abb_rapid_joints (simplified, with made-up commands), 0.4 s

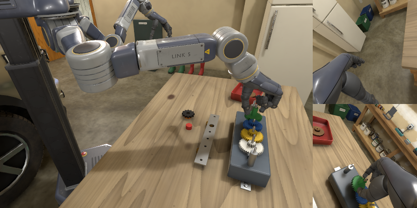R joints 71 86 -82 56 84 -54 -4, 578 -574 111, 4 -1 -100, 98 -22 4, 15, tips 15 25 125, 15 68 125, 6 43 72, -10 41 64, -22 40 58. L joints -47 70 51 99 -49 -98 -28, 542 133 186, 0 0 -100, -100 0 0, 96, tips 15 12 123, 21 -106 124, 4 -106 125, -13 -107 122, -28 -104 102. Torso joints 535. Base. Camera 174 -912 429, 25 81 -53, 95 -32 -5
T_ROB_R: MoveAbsJ [70.9,85.8,-82.2,56.1,84.1,-54.4,-3.6], v10, fine, tool0;
T_ROB_R: g_MoveTo 15.3;
T_ROB_R: Set_thumb [15.1,25.3,124.5];
T_ROB_R: Set_index [15.5,68.3,125.0];
T_ROB_R: Set_middle [6.4,43.0,71.6];
T_ROB_R: Set_ring [-9.8,41.0,64.1];
T_ROB_R: Set_little [-21.9,40.0,57.8];
T_ROB_L: MoveAbsJ [-47.3,69.6,51.2,99.0,-49.2,-97.9,-28.4], v10, fine, tool0;
T_ROB_L: g_MoveTo 96.0;
T_ROB_L: Set_thumb [15.1,12.0,123.1];
T_ROB_L: Set_index [21.1,-105.7,124.2];
T_ROB_L: Set_middle [4.0,-106.2,125.3];
T_ROB_L: Set_ring [-12.5,-106.9,121.5];
T_ROB_L: Set_little [-28.1,-104.4,102.2];
Set_torso [535.5];
Set_base [0.0,0.0,0.0];

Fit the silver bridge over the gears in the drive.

T_ROB_R: MoveAbsJ [70.7,88.3,-80.2,55.9,84.9,-57.4,-3.5], v80, fine, tool0;
T_ROB_R: g_MoveTo 15.2;
T_ROB_R: Set_thumb [15.3,26.0,124.6];
T_ROB_R: Set_index [15.4,67.9,124.9];
T_ROB_R: Set_middle [6.3,43.9,74.3];
T_ROB_R: Set_ring [-9.8,40.2,65.6];
T_ROB_R: Set_little [-20.9,40.0,58.8];
Set_base [0.0,0.2,0.0];
